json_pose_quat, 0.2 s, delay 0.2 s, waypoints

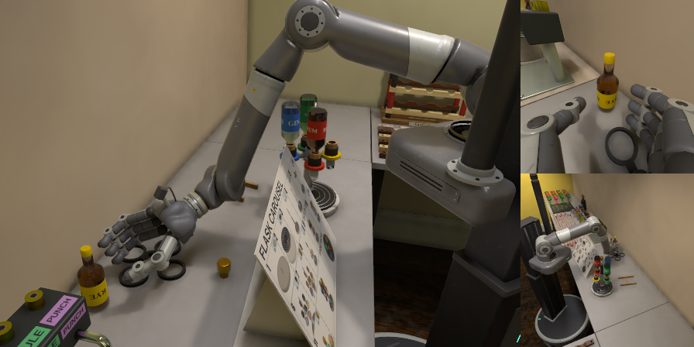R 246 731 87, -24 90 -37, 97 26 0, 74, tips 0 -50 176, 30 48 178, 0 47 178, -30 47 178. Base. Camera -481 759 660, 80 -37 -47, -40 -91 3
{"arm": {"position": [0.246, 0.731, 0.087], "rotation": [0.445, -0.503, -0.657, -0.341], "gripper": 0.074, "thumb": [0.000, -0.050, 0.176], "index": [0.030, 0.048, 0.178], "middle": [0.000, 0.047, 0.178], "ring": [-0.030, 0.047, 0.178]}, "base": [0.000, 0.000, 0.000]}

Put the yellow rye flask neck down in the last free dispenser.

{"arm": {"position": [0.245, 0.742, 0.082], "rotation": [0.445, -0.504, -0.657, -0.341], "gripper": 0.073, "thumb": [0.000, -0.051, 0.176], "ring": [-0.030, 0.048, 0.178]}}
